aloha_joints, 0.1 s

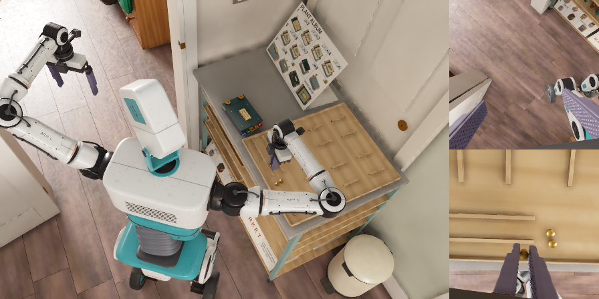R joints 92 80 -85 125 -86 96 102, 344 -346 73, -1 0 -100, -84 -55 1, 15. L joints 10 134 5 98 135 -98 9, 324 432 313, 0 0 -100, 0 -100 0, 128. Torso joints 315. Base. Camera -485 -298 1476, 51 10 -85, 26 -97 4
[0.183, 2.333, 0.082, 1.708, 2.363, -1.715, 0.157, 1.00, 1.598, 1.403, -1.482, 2.187, -1.497, 1.668, 1.782, 0.12, 0.315, 0.000, 0.000, 0.000]

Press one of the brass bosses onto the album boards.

[0.183, 2.332, 0.082, 1.708, 2.364, -1.716, 0.157, 1.00, 1.631, 1.227, -1.528, 2.062, -1.508, 1.648, 1.866, 0.00, 0.314, 0.000, 0.000, 0.000]
